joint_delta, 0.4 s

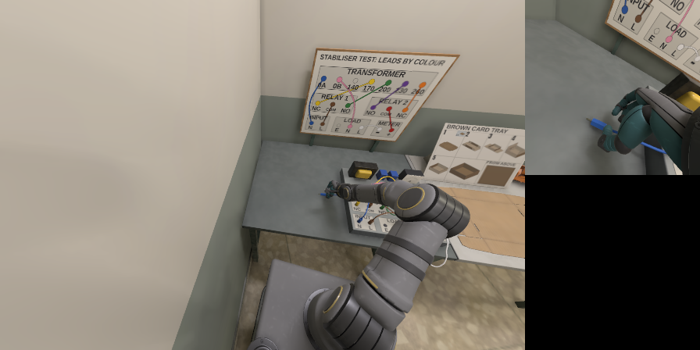R joints 30 54 25 99 -38 -4 28, 575 -4 32, 2 28 -96, 100 -7 0, 12, tips 14 22 90, 14 57 91, 5 37 62. Torso joints 596. Base. Camera 14 178 763, 62 17 -77, 26 -97 0

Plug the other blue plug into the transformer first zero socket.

R457542458474467467539501t500500500i500500500m500500500 B500500500
